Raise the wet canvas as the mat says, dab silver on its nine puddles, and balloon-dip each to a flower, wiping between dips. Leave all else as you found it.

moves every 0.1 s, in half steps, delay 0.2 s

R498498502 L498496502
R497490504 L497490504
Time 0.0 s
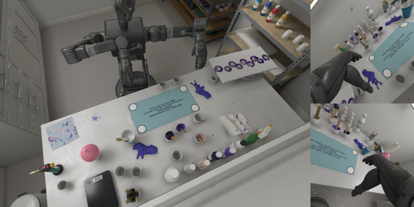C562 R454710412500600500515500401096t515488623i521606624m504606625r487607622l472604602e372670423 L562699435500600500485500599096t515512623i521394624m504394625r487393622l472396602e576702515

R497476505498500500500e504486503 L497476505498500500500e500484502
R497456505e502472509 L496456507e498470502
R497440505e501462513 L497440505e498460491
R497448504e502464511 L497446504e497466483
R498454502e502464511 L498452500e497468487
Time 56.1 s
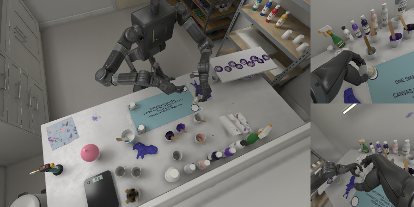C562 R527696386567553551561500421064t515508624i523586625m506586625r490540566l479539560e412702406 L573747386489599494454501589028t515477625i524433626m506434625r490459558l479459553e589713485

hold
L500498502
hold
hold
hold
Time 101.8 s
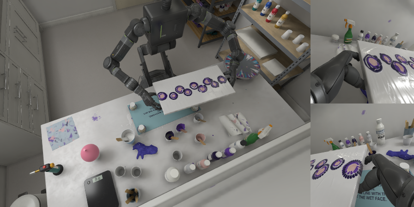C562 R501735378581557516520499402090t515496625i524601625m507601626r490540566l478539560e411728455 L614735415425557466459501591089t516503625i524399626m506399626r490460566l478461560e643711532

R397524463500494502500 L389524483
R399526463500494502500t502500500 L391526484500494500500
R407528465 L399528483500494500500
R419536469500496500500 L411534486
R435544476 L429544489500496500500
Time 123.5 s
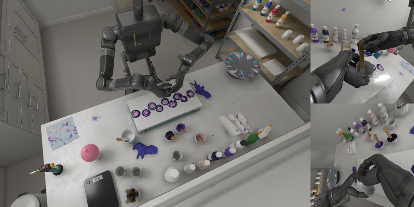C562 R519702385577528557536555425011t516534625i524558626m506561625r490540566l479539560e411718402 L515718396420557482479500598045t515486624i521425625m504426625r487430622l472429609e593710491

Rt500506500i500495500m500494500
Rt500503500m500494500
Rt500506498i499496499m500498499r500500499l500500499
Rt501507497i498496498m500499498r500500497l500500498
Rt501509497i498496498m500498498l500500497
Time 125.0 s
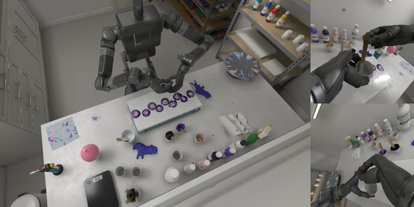C562 R517693387580532550540533415000t515539625i525551626m507553626r490541559l478540554e407717403 L514718395420557481478501597045t515486624i521425625m504426625r487430622l472429609e592711490

R426496460473482482500 L433502439489480492500
R415498456470480479500 L424504431487478491500
R410500453466480477500 L423504427486476491500
R407502454466478475500 L423504427486476491500e409538418
R409508455466478475500 L425506429486476491500e405532425
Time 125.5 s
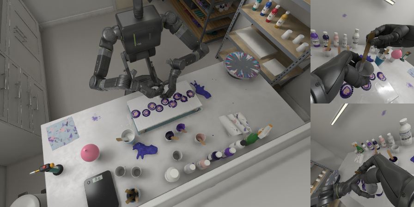C562 R500693378578533554555507417000t515539625i525551626m507553626r490541559l478540554e395721408 L500719380428560465464511593045t515486624i521425625m504426625r487430622l472429609e578720473

R407516456466478475500 L427512430486474489500e400528432
R411532457466480475500 L430526433486474489500
R414550460469480473500 L435542438486476489500
R420566463471478474500 L440556443487476491500
R425570466473480474500 L447558448487478491500e404530480
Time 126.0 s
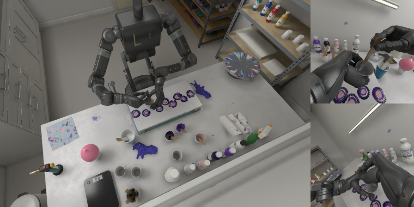C562 R478699367575531558566474429000t515539625i525551626m507553626r490541559l478540554e391728414 L483724363442561446448524582045t515486624i521425625m504426625r487430622l472429609e555727459

R439562471474482478500 L456554458489480492500e422516482
R455548481479488481500 L467540471491486494500e451498482
R468506496486492489500 L481522484495492497500e475490485
R473452511493496494500 Le490490490
R473404523 L500500502
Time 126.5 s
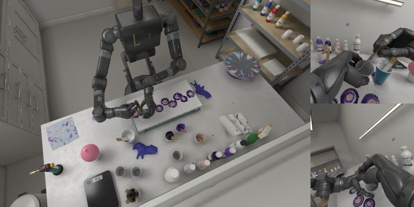C562 R464712360573529562567452444000t515539625i525551626m507553626r490541559l478540554e395731415 L474735353453559434439533572045t515486624i521425625m504426625r487430622l472429609e540731455

R472384527
R462408535
R443454549
R438514555
R453558541
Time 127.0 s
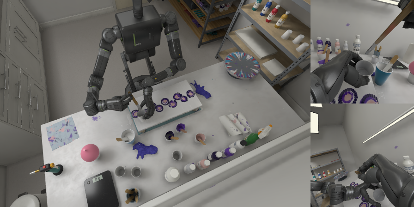C562 R455692367573530562567450446000t515539625i525551626m507553626r490541559l478540554e387727415 L473736352454559434439533572045t515486624i521425625m504426625r487430622l472429609e539730454

R477590524
R494608509e496536538
R501608504
R502602502
R501574504
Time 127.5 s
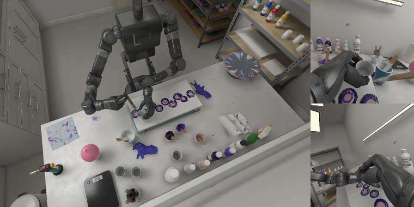C562 R448712372573529562567450445000t515539625i525551626m507553626r490541559l478540554e382736426 L473736352454559434439533572045t515486624i521425625m504426625r487430622l472429609e539730454

R501540504t502509498i498494498r500501499l500501499
R502510502
hold
hold
hold
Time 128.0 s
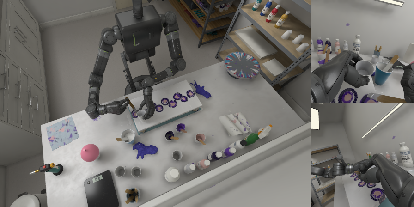C562 R448722373572529562567450446000t515539625i525550626m507553626r490542559l478541553e383739428 L473736352454559434439533572045t515486624i521425625m504426625r487430622l472429609e539730454

hold
R501496504
R503494505 L504496503
hold
hold
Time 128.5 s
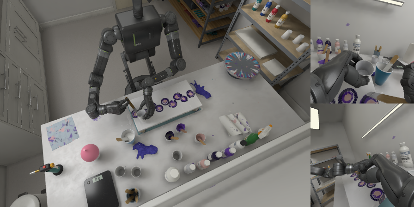C562 R448722373572530562567450446000t515539625i525550626m507553626r490542559l478541553e383739428 L473736352454559434439533572045t515486624i521425625m504426625r487430622l472429609e539730454

hold
hold
hold
Rt503510497i498496499
hold
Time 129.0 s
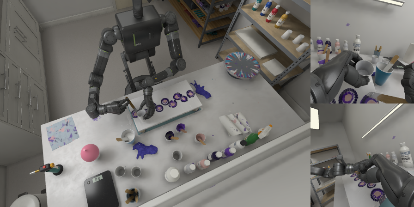C562 R448722373572530562567450446000t515539625i525550626m507553626r490542559l478541553e383739428 L473736352454559434439533572045t515486624i521425625m504426625r487430622l472429609e539730454

hold
R489508512
R470522525
R468524528
R480514518
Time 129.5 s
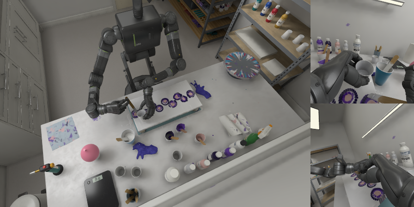C562 R446724374573530562567450446000t515539625i524550626m507553626r490542559l478541553e382739430 L474736352454559434439533572045t515486624i521425625m504426625r487430622l472429609e539730454

hold
R502498502
hold
hold
hold
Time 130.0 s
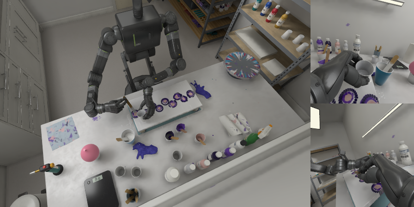C562 R444726376572529562567450446000t515539625i524550626m507553626r490542559l478541553e380740432 L473736352454559434439533572045t515486624i521425625m504426625r487430622l472429609e539730454

hold
hold
hold
hold
hold
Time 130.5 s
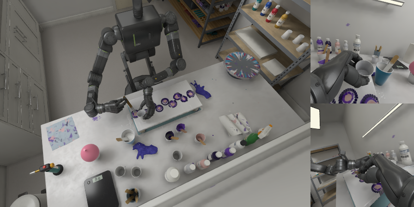C562 R444726376572529562567450446000t515539625i524550626m507553626r490542559l478541553e380740432 L473736352454559434439533572045t515486624i521425625m504426625r487430622l472429609e539730454

hold
hold
R502508500 Le501492494
R502516498 L500498502500498498500
R502526500 L502498502501498496500e505482487
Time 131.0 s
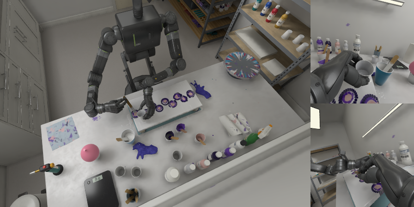C562 R444726376572529562567450446000t515539625i524550626m507553626r490542559l478541553e380740432 L473736352454559434439533572045t515486624i521425625m504426625r487430622l472429609e539730454

R502524502 L500498502503498496500e505478487
R502504502 L502496502503498496500e507476485
R502474502 Le503478486
R502436500 L499496504503500496500
R504410501 Le504482489
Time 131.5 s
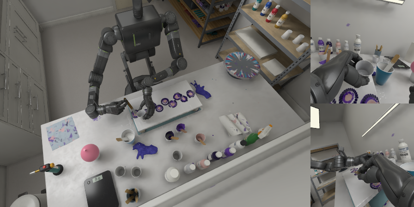C562 R444730376572529562567450446000t515539625i524550626m507553626r490542559l478541553e381741433 L473736352456561434439534572045t515486624i521425625m504426625r487430622l472429609e540726452

R506396499t502510497i499497499
R507396497 L502498502
R511396494
R518404490e499462463
R543430470e524466452
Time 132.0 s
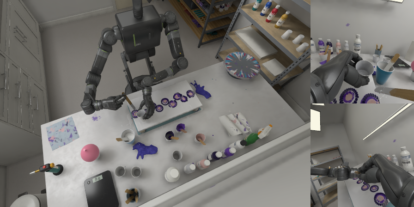C562 R445707375572530562567450446000t515539625i524550626m507553626r490542559l478541553e379735426 L473736353457562435439534572045t515486624i521425625m504426625r487430622l472429609e542723450

R565466450
R567526451
R550572463
R533598476
R524588484
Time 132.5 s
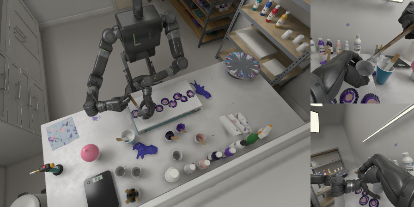C562 R456702366572530563568450446000t515539625i524550626m507553626r490542559l478541553e387730417 L473736352457562435439534572045t515486624i521425625m504426625r487430622l472429609e541723450

R516554493
R509522498
hold
hold
hold
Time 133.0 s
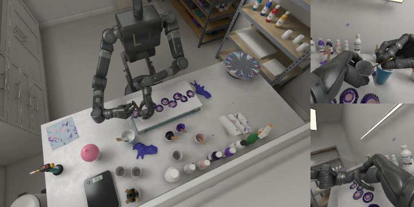C562 R460717363572529562567450446000t515539625i524550626m507553626r490542559l478541553e393734417 L473736353457562435439534572045t515486624i521425625m504426625r487430622l472429609e541723450

hold
hold
hold
hold
R511498504 L511496504
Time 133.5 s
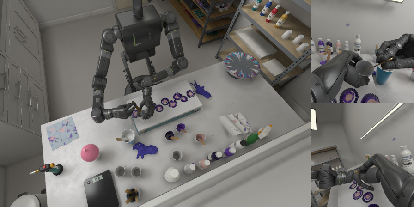C562 R460716363572529562567450446000t515539625i524550626m507553626r490542559l478541553e393734417 L473736352457562435439534572045t515486624i521425625m504426625r487430622l472429609e541723450

R523498507 L524496505
R545498509 L545498507
R561496511 L561498511e548498516
R571496513 L571498513e557496522
R569496512 L569496512e555494522
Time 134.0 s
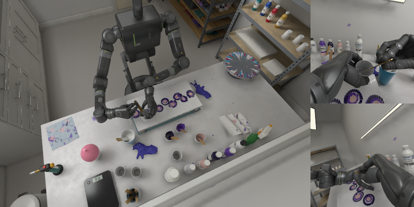C562 R467717364572529562567450446000t515539625i524550626m507553626r490542559l478541553e397735417 L480736353457562435439534572045t515486624i521425625m504426625r487430622l472429609e547724452

R555496511 L555496511e541496519
R537492510 L537496508e528498512
R508462512 L520496504e513498507
R486426520 Le504500501
R472396525
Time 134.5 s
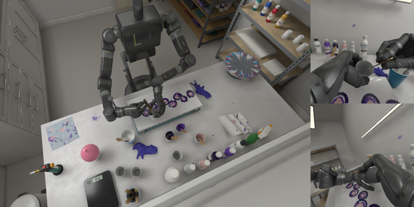C562 R478716365572530562567450446000t515539625i524550626m507553626r490542559l478541553e402736417 L491736355457562435439534572045t515486624i521425625m504426625r487430622l472429609e556723456

R465398532e457476493
R447440548
R430502561
R440570551
R465612532
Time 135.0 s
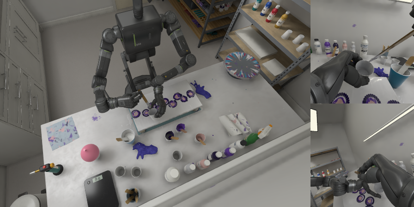C562 R470698373573530562567450446000t515539625i524550626m507553626r490542559l478541553e393732416 L492736355457562435439534572045t515486624i521425625m504426625r487430622l472429609e557723456

R487636514
R496630507
R499586506
hold
L499496504
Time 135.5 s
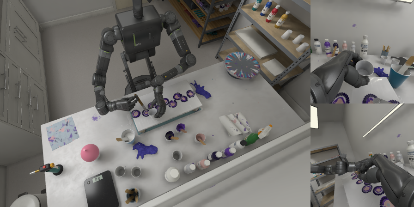C562 R463726378573529562567450445000t515539625i524550626m507553626r490542559l478541553e388744431 L492736355457562435439534572045t515486624i521425625m504426625r487430622l472429609e557723456

R500498502
hold
hold
hold
hold
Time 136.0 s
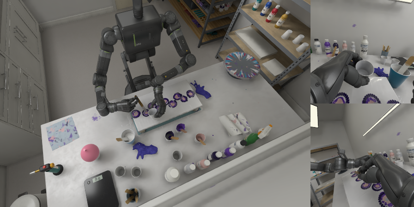C562 R462727378572529562567450446000t515539625i524550626m507553626r490542559l478541553e388744431 L492736355457562435439534572045t515486624i521425625m504426625r487430622l472429609e557723456

hold
hold
hold
R500504502 L506498509500498500500
R500512500 L514498519
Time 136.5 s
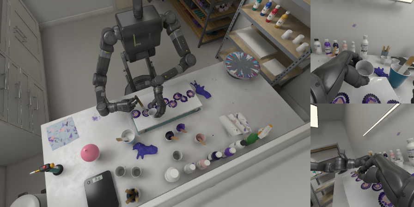C562 R462727378572529562567450446000t515539625i524550626m507553626r490542559l478541553e388744431 L492736355457562435439534572045t515486624i521425625m504426625r487430622l472429609e557723456

R500520500 L526498534
R502522502 L534496542500500498500e539500527
R502504502 L539496549502500498500e545496532
R501476504 L537498548502500498500e543496531
R508432510 L530498541502500498500
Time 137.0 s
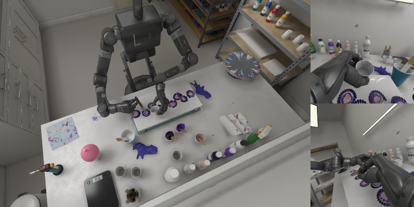C562 R462731378572529562567450446000t515539625i524550626m507554626r490542559l478541553e389745432 L498735362458563435439534572045t515486624i521425625m504426625r487430622l472429609e564723461

R519402518 L521500529
R530384531e486480481 L511496515
R541390539 L505498507
R551402551
R561414549
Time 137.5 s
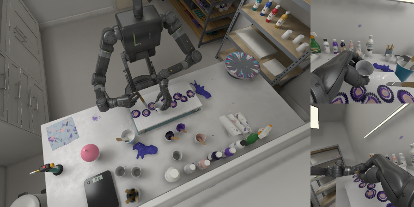C562 R466713382572530562567450446000t515539625i524550626m507554626r490542559l478541553e387742429 L502736368458564435439533572045t515486624i521425625m504426625r487430622l472429609e569723466

R575440513
R582470470
R569526451
R548574463
R534604474
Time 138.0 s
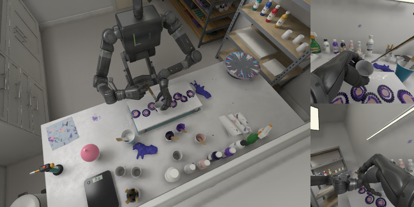C562 R482698384572530563568450446000t515539625i524550626m507554626r490542559l478541553e393738422 L502736368459564435439534572045t515486624i521425625m504426625r487430622l472429609e569723466

R528600481
R519568488
R507522497
R490458510
R475412521t501510497i500498499m499495498
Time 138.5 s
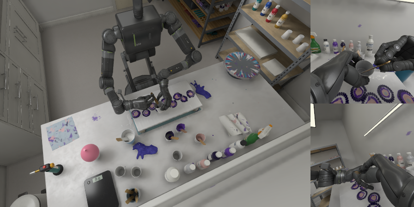C562 R489718378572529563567450446000t515539625i524550626m507554626r490542559l478541553e403743423 L502736368459564435439533572045t515486624i521425625m504426625r487430622l472429609e569723466

R468384528e459468479
R463392533
R445440548
R431500559
R440570551
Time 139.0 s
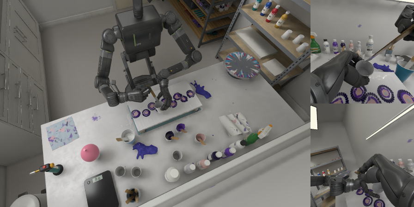C562 R483698383572530562567450446000t514539625i524550625m506553626r490542559l478541553e396738420 L502736368459564435439534572045t515486624i521425625m504426625r487430622l472429609e569723466

R465612532
R487636514
R494632507
R499586506
R499538506 L502496502
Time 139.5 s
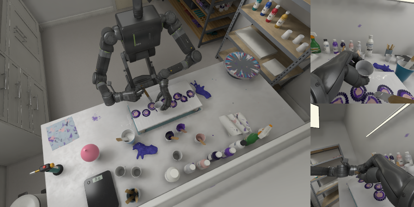C562 R473722391573529562567450445000t514539625i524550625m506553626r490542559l478541553e388747437 L502736368459564435439533572045t515486624i521425625m504426625r487430622l472429609e569723466

hold
R502498502500500502500
hold
hold
hold
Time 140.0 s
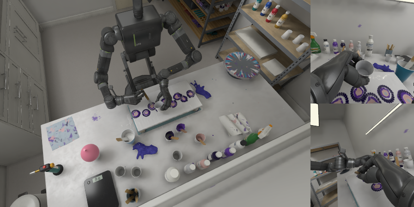C562 R472727392572530562567450445000t514539625i524550625m506553626r490542559l478541553e388749439 L502736368459564435439534572045t515486624i521425625m504426625r487430622l472429609e569723466

hold
hold
hold
hold
hold
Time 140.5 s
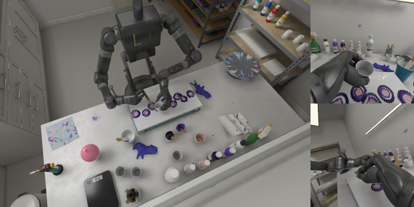C562 R473727392572530562567450445000t514539625i524550625m506553626r490542559l478541553e388749439 L502736368459564435439534572045t515486624i521425625m504426625r487430622l472429609e569723466

hold
R497504504 L508498500
R497512505 L517498497
R497520505 L532498492
R499522504 L543496488
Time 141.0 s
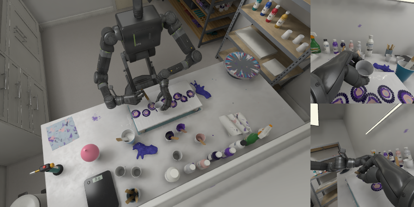C562 R472727392572530562567450445000t514539625i524550625m506553626r490542559l478541553e388749439 L503736368459564435439533572045t515486624i521425625m504426625r487430622l472429609e569723466

R502504502 L550496486
R504476503 L549496488e524482511
R513432499 L538498492500498500500
R522400494 L528498493
R537386487 L513498499
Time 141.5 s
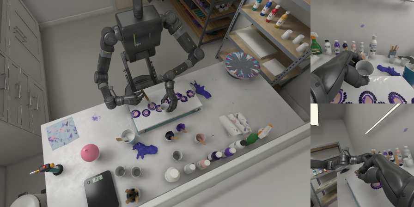C562 R473726392572530562567450445000t514539625i524550625m506553626r490542559l478541553e388748439 L514736364459564435439534572045t515486624i521425625m504426625r487430622l472429609e574720469

R548390483
R564402478e537462428
R573414472
R583440456
R583470444
